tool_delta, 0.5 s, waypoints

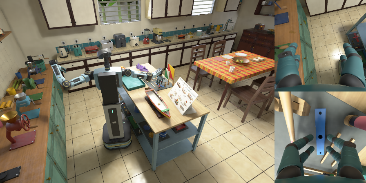R 313 1157 1863, 0 100 0, -70 0 -71, 33, tips 19 -25 131, 19 25 131, -19 25 131, -19 -25 132. L -999 806 1636, -19 78 60, 97 7 21, 112, tips 19 66 131, 19 -66 131, -19 -66 131, -19 66 131. Base. Camera 1202, -1 57 82, 100 2 0

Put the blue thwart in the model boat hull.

R501500514500500500501t500500500i500500500m500501500r500500500 L500500500 B500500500
